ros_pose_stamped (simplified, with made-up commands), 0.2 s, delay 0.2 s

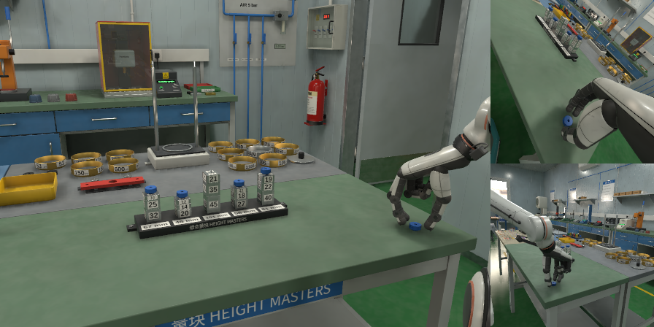R 439 -193 809, -1 1 -100, 87 49 0, 38, tips 21 37 177, 34 96 178, 9 96 178, -14 57 94, -30 55 85. Base. Camera -243 532 1219, 89 -36 -29, -38 -93 1
pose: {position: {x: 0.4393, y: -0.1931, z: 0.8087}, orientation: {x: -0.504, y: -0.864, z: -0.003, w: 0.005}}
gripper: {position: 0.0376}
thumb: {thumb_x: 0.0213, thumb_y: 0.0368, thumb_z: 0.1767}
index: {index_x: 0.0337, index_y: 0.0956, index_z: 0.1783}
middle: {middle_x: 0.0086, middle_y: 0.0960, middle_z: 0.1782}
ring: {ring_x: -0.0141, ring_y: 0.0569, ring_z: 0.0938}
little: {little_x: -0.0299, little_y: 0.0552, little_z: 0.0849}
base: {forward: 0.0000, left: 0.0000, turn_left: 0.000}

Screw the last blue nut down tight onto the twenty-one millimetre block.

pose: {position: {x: 0.4397, y: -0.1933, z: 0.8013}, orientation: {x: -0.504, y: -0.864, z: -0.003, w: 0.004}}
gripper: {position: 0.0378}
thumb: {thumb_x: 0.0216, thumb_y: 0.0373, thumb_z: 0.1768}
index: {index_x: 0.0335, index_y: 0.0960, index_z: 0.1787}
middle: {middle_x: 0.0085, middle_y: 0.0962, middle_z: 0.1783}
ring: {ring_x: -0.0142, ring_y: 0.0569, ring_z: 0.0939}
little: {little_x: -0.0295, little_y: 0.0552, little_z: 0.0849}
base: {forward: 0.0000, left: -0.0001, turn_left: 0.000}
